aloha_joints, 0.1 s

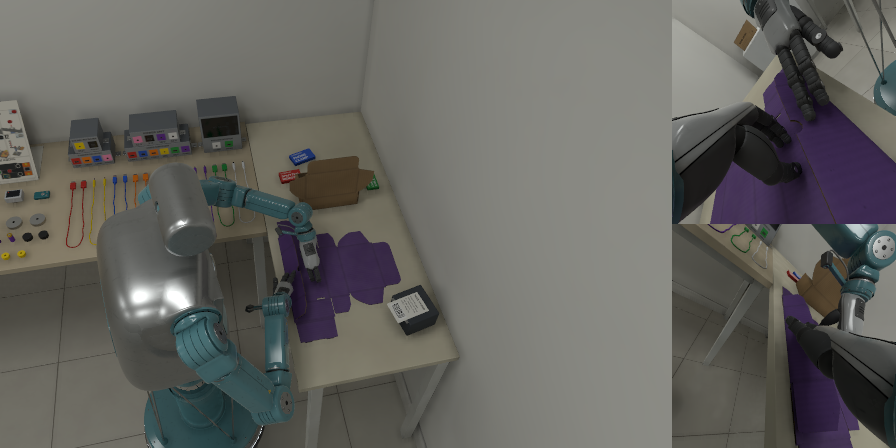R joints 31 25 -67 117 19 -61 20, 343 26 808, 5 7 -100, 57 82 9, 31, tips 56 104 74, 27 143 97, 7 157 98. L joints 48 32 -55 88 78 -63 -61, 474 101 818, 14 -3 -99, 8 100 -2, 34, tips 14 -21 123, 21 -68 125, 4 -72 125. Torso joints 316. Base. Camera 60 -867 2387, 28 56 -78, 92 -38 6
[0.830, 0.560, -0.959, 1.531, 1.361, -1.100, -1.073, 0.35, 0.014, -0.021, 0.123, 0.021, -0.068, 0.125, 0.004, -0.072, 0.125, 0.547, 0.433, -1.173, 2.035, 0.337, -1.071, 0.343, 0.33, 0.056, 0.104, 0.074, 0.027, 0.143, 0.097, 0.007, 0.157, 0.098, 0.316, 0.000, 0.000, 0.000]

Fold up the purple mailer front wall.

[0.814, 0.550, -0.957, 1.493, 1.382, -1.086, -1.117, 0.37, 0.015, -0.022, 0.124, 0.022, -0.072, 0.126, 0.004, -0.073, 0.125, 0.433, 0.470, -1.166, 2.075, 0.188, -0.927, 0.383, 0.34, 0.055, 0.104, 0.074, 0.027, 0.144, 0.096, 0.000, 0.159, 0.094, 0.315, 0.000, 0.000, 0.000]
